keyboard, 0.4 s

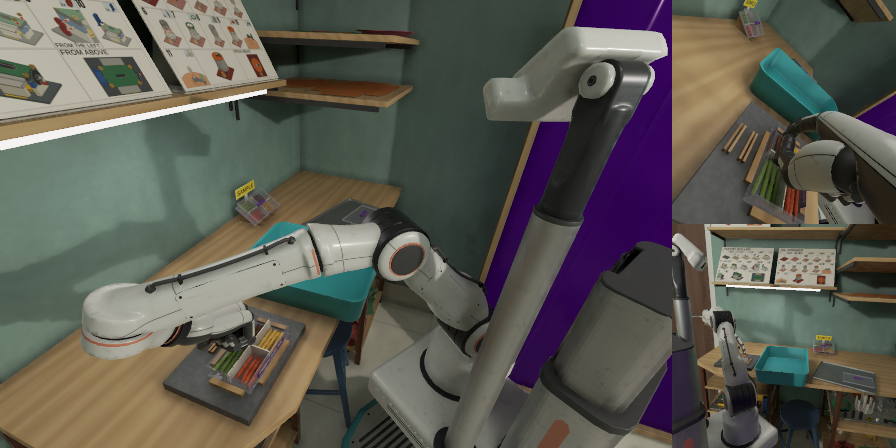R -207 584 452, 14 99 3, 42 -9 90, 0, tips 46 111 134, 41 156 172, 8 57 91, -14 54 84, -31 53 78. Base. Camera 652, 2 49 87, 100 -4 0

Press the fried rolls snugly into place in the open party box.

> r3 s5 q1
